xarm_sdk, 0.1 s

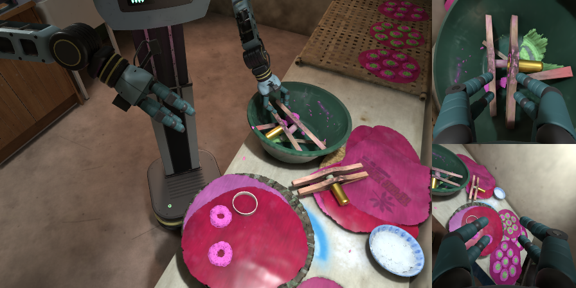R 485 -19 527, 42 70 -57, 83 -4 56, 49, tips 18 -33 131, 19 33 131, -19 33 131, -19 -33 131. L 186 396 176, 35 41 -85, 11 -91 -40, 35, tips 18 26 131, 19 -25 131, -19 -25 131, -19 25 131. Camera 879 -62 917, -60 18 -78, 29 96 -1
right.set_servo_cartesian([484.6, -19.1, 526.6, 135.7, -36.8, 117.4])
right.set_gripper_position(375)
right.move_thumb(18.5, -32.6, 130.8)
right.move_index(18.6, 32.9, 130.7)
right.move_middle(-18.6, 32.7, 131.1)
right.move_ring(-18.6, -33.0, 131.0)
left.set_servo_cartesian([186.5, 395.6, 175.8, -154.9, -21.1, -2.7])
left.set_gripper_position(268)
left.move_thumb(18.2, 26.4, 130.8)
left.move_index(18.6, -25.0, 130.8)
left.move_middle(-18.6, -25.0, 130.7)
left.move_ring(-18.6, 24.9, 130.8)

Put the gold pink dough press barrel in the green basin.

right.set_servo_cartesian([484.8, -18.9, 526.5, 135.8, -36.8, 117.4])
right.set_gripper_position(376)
right.move_thumb(18.5, -33.5, 130.5)
right.move_index(18.6, 33.1, 130.7)
right.move_middle(-18.6, 33.1, 131.1)
right.move_ring(-18.6, -33.3, 130.7)
left.set_servo_cartesian([206.2, 421.9, 226.3, -154.9, -21.0, -2.8])
left.set_gripper_position(263)
left.move_thumb(18.2, 25.4, 131.3)
left.move_index(18.6, -25.4, 130.8)
left.move_middle(-18.6, -25.3, 130.2)
left.move_ring(-18.6, 25.2, 131.4)
